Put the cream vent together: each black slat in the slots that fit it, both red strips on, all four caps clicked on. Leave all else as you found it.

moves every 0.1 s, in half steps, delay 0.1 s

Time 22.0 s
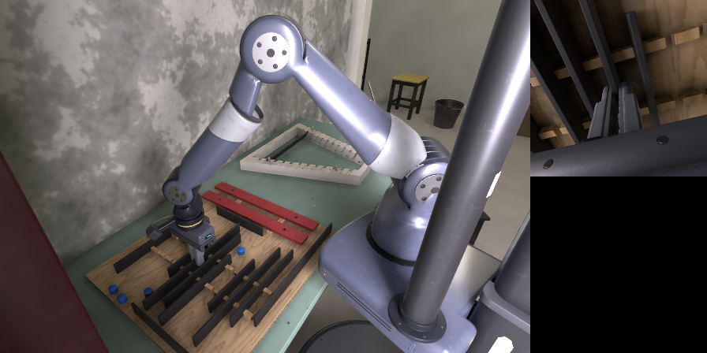C532 R460648385500600501420500560005e509519381

hold
R503482500
R503462500
R504444502
R505434506
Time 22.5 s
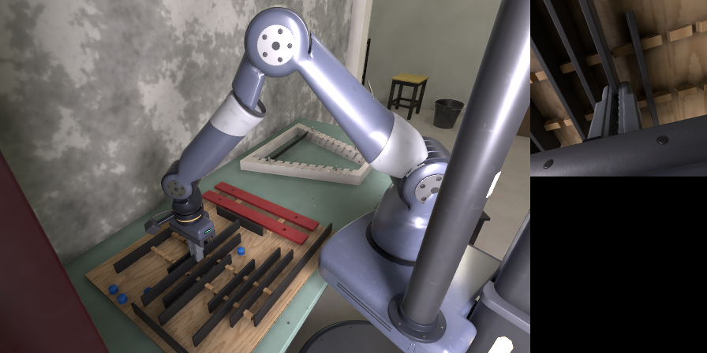C532 R460643385500600501420500560005e511517381

R513432523501498502500
R525438541502498503500
R537454563504500505500
R545470579504500505500
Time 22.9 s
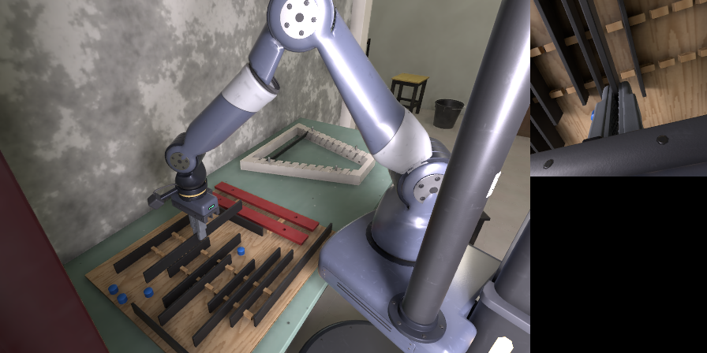C532 R465628393498600502419497559005e522506384

R549484591504500505500
R550492595507500505500
R553498596507500505500
R554498597505500506500
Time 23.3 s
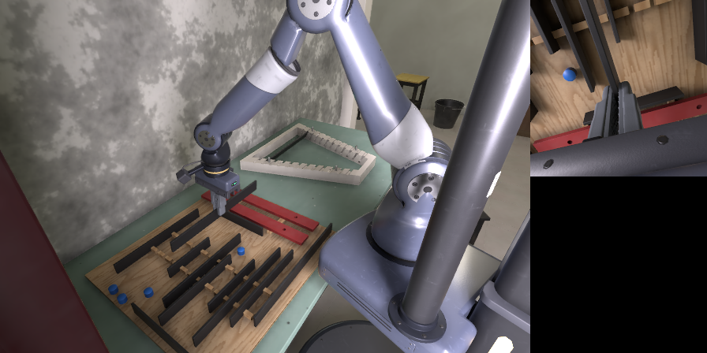C532 R474626411495600505419493559005e528503390

R556498599506500508500
R553498596508500507500
R553498596507500505500
R554498597505500506500
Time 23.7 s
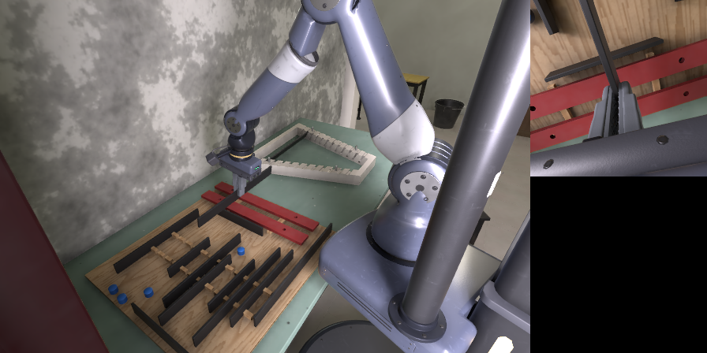C532 R485626432489599509420486558005e536501399

R554498597505500506500
R554498597507500505500
R553498596508500507500
R553498596506500508500
